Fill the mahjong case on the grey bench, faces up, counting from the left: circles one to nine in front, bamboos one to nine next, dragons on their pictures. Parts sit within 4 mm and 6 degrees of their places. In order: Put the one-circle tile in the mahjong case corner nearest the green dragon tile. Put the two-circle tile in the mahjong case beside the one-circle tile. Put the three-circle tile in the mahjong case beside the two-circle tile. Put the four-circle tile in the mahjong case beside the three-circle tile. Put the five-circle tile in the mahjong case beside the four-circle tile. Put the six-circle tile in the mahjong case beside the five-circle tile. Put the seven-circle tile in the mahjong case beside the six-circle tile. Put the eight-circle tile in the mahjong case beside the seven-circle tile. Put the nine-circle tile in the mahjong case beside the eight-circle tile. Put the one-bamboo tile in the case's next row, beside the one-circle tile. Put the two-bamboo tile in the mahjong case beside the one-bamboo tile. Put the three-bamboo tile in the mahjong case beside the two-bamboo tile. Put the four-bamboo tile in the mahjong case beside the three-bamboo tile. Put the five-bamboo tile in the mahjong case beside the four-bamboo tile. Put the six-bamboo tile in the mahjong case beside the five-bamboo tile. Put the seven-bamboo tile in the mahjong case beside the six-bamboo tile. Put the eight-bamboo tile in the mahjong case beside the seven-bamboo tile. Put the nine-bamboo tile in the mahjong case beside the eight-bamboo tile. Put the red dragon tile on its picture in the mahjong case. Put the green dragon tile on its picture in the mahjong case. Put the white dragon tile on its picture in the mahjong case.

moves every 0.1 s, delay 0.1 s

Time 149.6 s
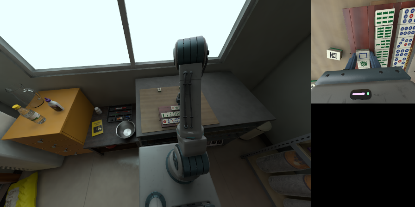C552 R552679374500600500512500401039e529544334

hold
hold
R500494500
R500483500
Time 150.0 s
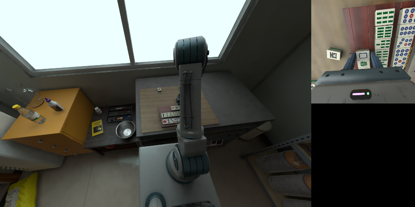C552 R552679374500600500512500401046e529544334

R499469496501500500510
R498458489
R497450483
R496446481499500500500
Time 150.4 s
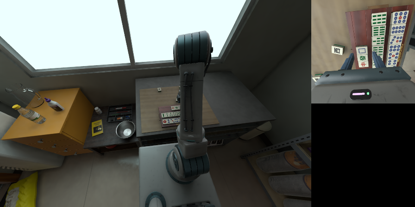C552 R552668372500600501512501401056e527538325

R496446481
R496449482
R497457485
R498468489
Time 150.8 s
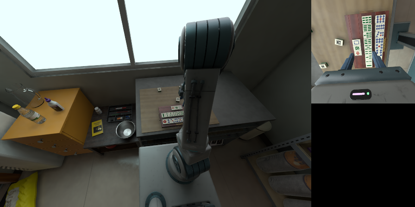C552 R550647365500600500512500401056e527526305

R499481494
R499490497
R499496499
hold
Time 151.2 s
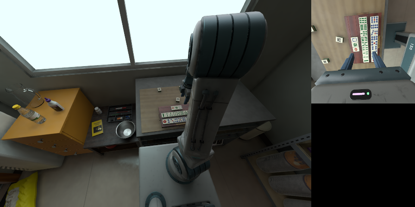C552 R550637362500600500512500401056e529523296

hold
hold
hold
hold
